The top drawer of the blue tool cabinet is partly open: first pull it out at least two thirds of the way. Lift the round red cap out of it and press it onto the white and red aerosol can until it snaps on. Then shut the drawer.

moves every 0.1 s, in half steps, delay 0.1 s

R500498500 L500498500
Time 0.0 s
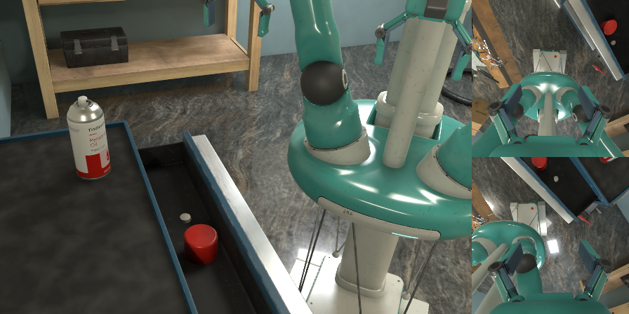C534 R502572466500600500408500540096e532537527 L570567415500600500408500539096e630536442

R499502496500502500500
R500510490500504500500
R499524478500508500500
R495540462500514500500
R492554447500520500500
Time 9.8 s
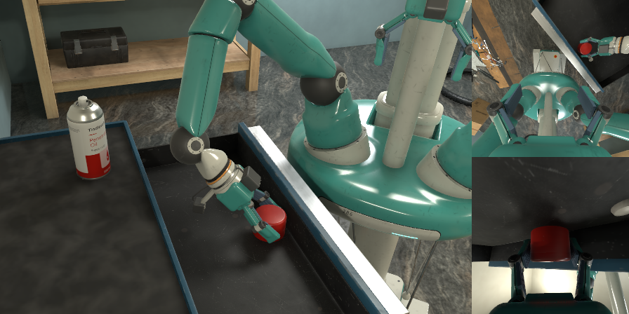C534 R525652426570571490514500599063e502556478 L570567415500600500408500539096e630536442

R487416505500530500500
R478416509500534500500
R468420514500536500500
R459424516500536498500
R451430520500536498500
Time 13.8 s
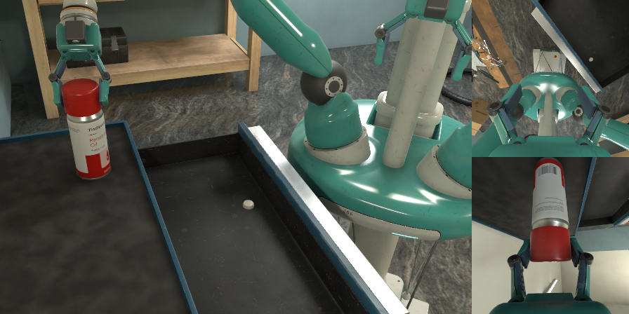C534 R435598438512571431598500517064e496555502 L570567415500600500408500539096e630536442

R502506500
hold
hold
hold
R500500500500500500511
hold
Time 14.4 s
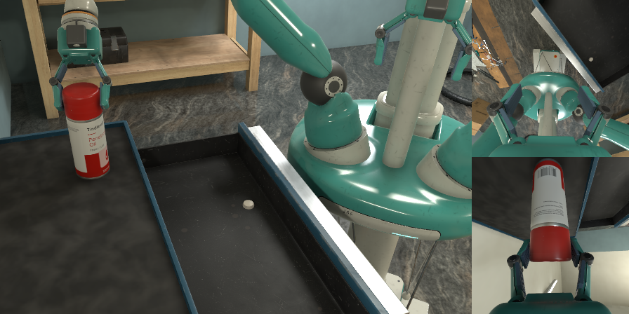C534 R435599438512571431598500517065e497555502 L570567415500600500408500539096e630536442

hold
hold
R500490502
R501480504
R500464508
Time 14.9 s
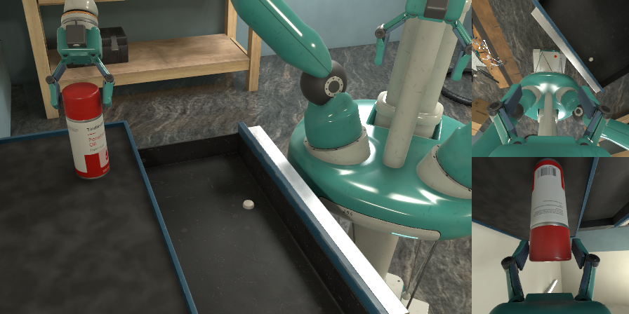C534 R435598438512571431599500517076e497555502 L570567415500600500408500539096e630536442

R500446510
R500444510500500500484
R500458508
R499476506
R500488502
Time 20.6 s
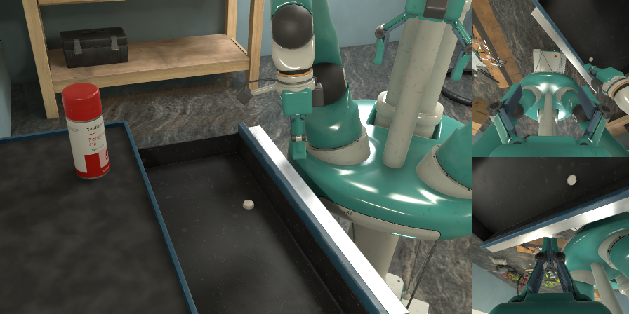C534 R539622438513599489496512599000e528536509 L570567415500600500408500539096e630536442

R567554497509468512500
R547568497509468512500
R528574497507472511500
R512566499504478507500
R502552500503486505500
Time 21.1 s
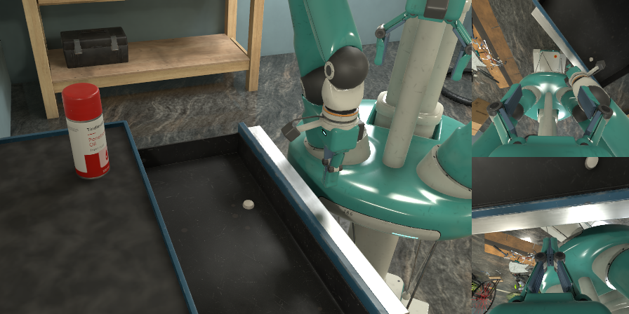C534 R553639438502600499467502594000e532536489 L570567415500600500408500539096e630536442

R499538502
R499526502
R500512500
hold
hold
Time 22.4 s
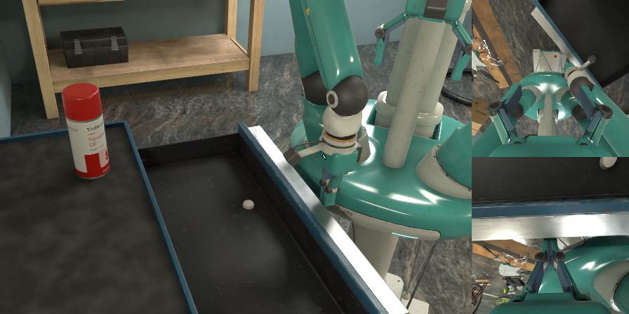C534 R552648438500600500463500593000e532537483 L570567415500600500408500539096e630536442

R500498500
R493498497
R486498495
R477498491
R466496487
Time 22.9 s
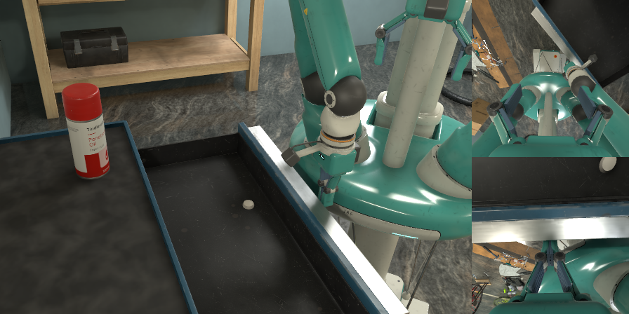C534 R550647436500600500463500593000e531538483 L570567415500600500408500539096e630536442

R450496481
R437496476
R423496471
R414498467
R409498464
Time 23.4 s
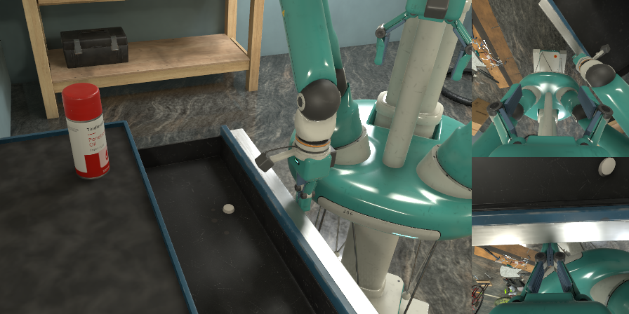C534 R535647430501600500463500593000e524541482 L570567415500600500408500539096e630536442

R407498464
R407498464
R407496464
R410496466
R412498465
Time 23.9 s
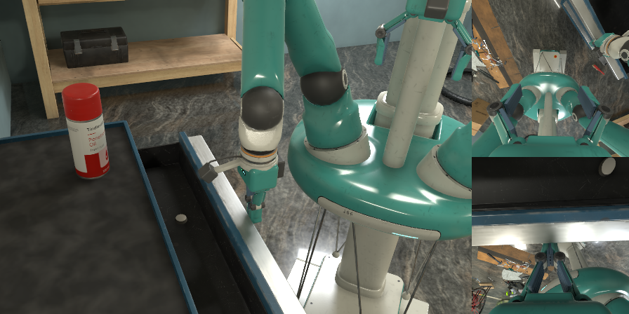C534 R510647420501600500463500593000e516547477 L570567415500600500408500539096e630536442

R419498470
R428498472
R444498478
R459498485
R473498490
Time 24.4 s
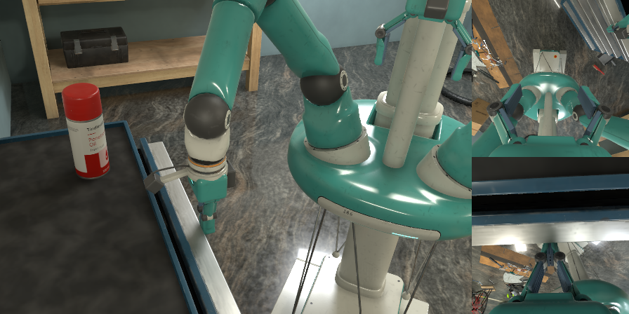C534 R491647413500600500463500593000e510553472 L570567415500600500408500539096e630536442

R480498492
R482498492
R485498495
R486498495
R489498496
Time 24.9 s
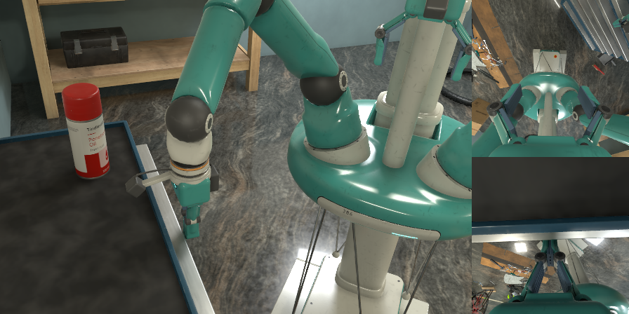C534 R485647410500600500463500593000e508556470 L570567415500600500408500539096e630536442

hold
hold
R496496499
hold
R498496500498500500510
R503496503498500500503
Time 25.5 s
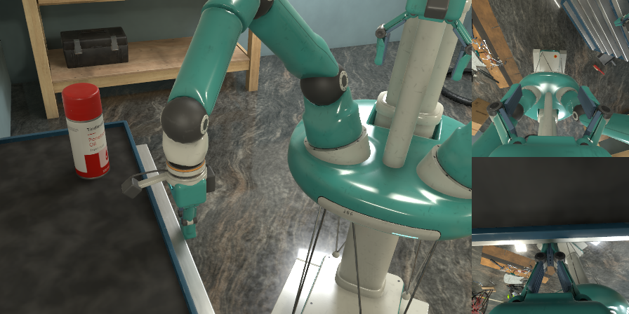C534 R485647410500600500463500593000e508556470 L570567415500600500408500539096e630536442

R514494507500500500531
R532486513
R545474516500500500540
R550456519500500500540
R548440520500500500540
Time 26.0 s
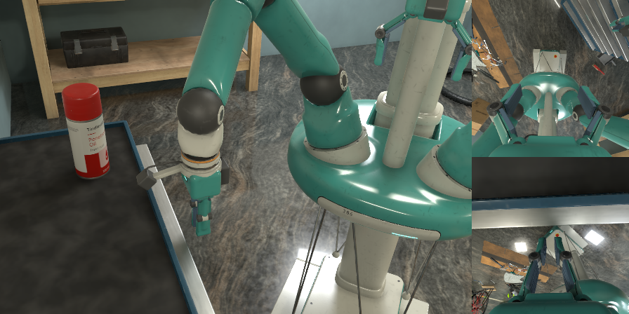C534 R493642413500600500463500593027e512550475 L570567415500600500408500539096e630536442

R539438516500500500540
R529446512500500500540
R518462508500500500540
R512478505502500500528
R507488503
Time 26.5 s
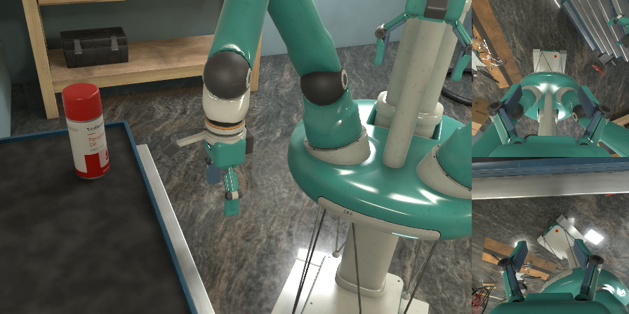C534 R500630416499600500463500593095e517544481 L570567415500600500408500539096e630536442

hold
hold
hold
hold
hold
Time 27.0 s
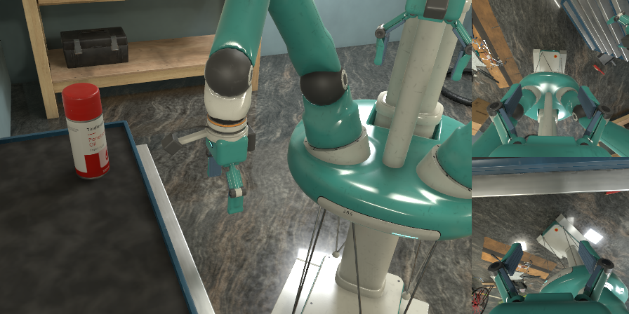C534 R500630416500600500463500593096e517544481 L570567415500600500408500539096e630536442

hold
hold
R500498500
hold
hold
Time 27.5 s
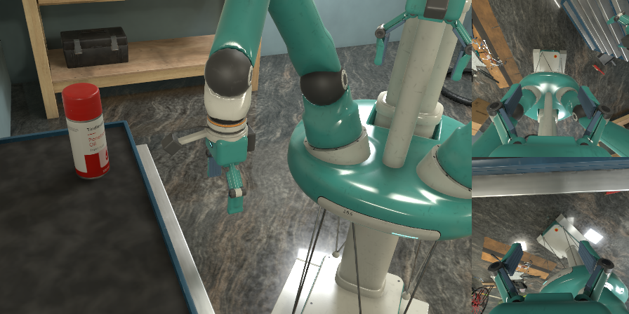C534 R500630416500600500463500593096e517544481 L570567415500600500408500539096e630536442

done
